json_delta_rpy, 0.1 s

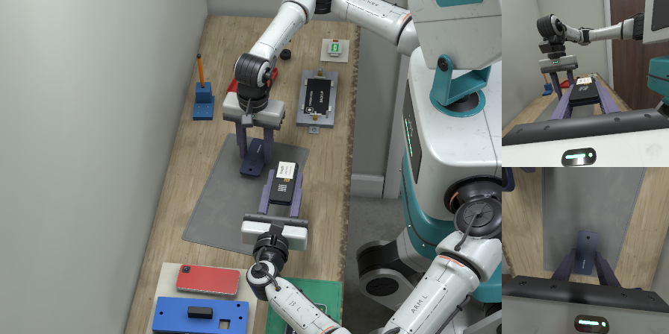R 454 -170 28, 0 0 -100, 96 -29 0, 47. L 390 -21 113, -18 -98 0, -98 18 0, 47. Base. Camera 414 1107 1428, 3 -66 -75, -100 0 -4

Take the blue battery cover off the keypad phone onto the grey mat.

{"right": {"position": {"x": 0.1, "y": 0.2, "z": -3.4}, "rotation": {"roll": -0.1, "pitch": 0.1, "yaw": 0.0}, "grip": 0.47}, "left": {"grip": 0.29}}
